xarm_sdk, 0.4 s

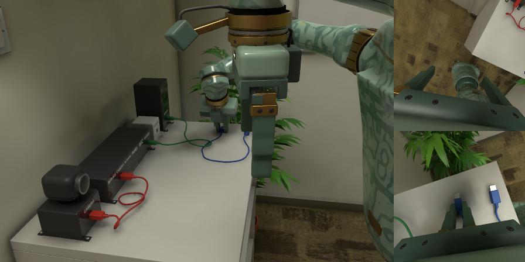R 447 -467 816, -12 -40 -91, -96 28 0, 15. L 434 199 1089, 0 0 -100, 0 -100 0, 110. Base. Camera 488 591 1280, 4 -91 -41, -100 -2 -4
right.set_servo_cartesian([446.6, -467.1, 815.5, 179.7, -24.7, -106.1])
right.set_gripper_position(114)
left.set_servo_cartesian([434.0, 198.7, 1089.2, 179.9, 0.0, 0.1])
left.set_gripper_position(850)
base.move(0.0, 0.0, 0.0)

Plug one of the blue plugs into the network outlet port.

right.set_servo_cartesian([448.7, -466.7, 856.9, 179.7, -24.7, -103.9])
right.set_gripper_position(0)
left.set_servo_cartesian([434.0, 198.6, 1089.2, 179.9, -0.1, 0.1])
base.move(0.2, 0.0, 0.0)
